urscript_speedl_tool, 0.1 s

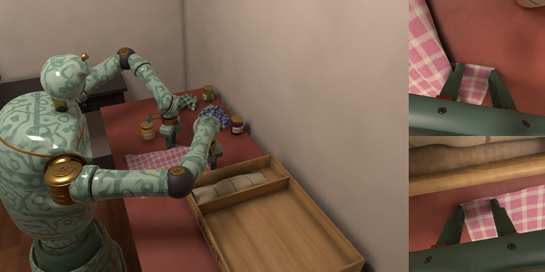R 4 891 959, 1 100 -1, -91 0 -42, 42. L -146 889 1125, 0 100 0, 29 0 96, 39. Base. Camera 906, 0 60 80, 100 1 0

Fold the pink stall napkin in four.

speedl(in_tool([0.002, 0.002, 0.013, 0.00, 0.00, 0.00]), a=5) # right
rq_move(158) # right
speedl(in_tool([-0.001, 0.001, 0.013, 0.00, 0.00, 0.00]), a=5) # left
rq_move(164) # left
set_base([0.000, 0.000, 0.00])
